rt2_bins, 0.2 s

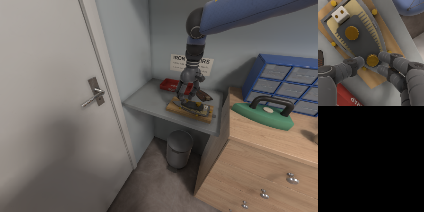R 704 26 937, 0 0 -100, -67 74 0, 26, tips 0 -25 176, 15 24 177, -15 24 178. Base. Camera 139 22 1302, 75 23 -62, 28 -96 0

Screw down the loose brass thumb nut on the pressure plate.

0 128 128 128 128 128 204 211 128 128 128 128 128 128 128 128 128 128 128 128
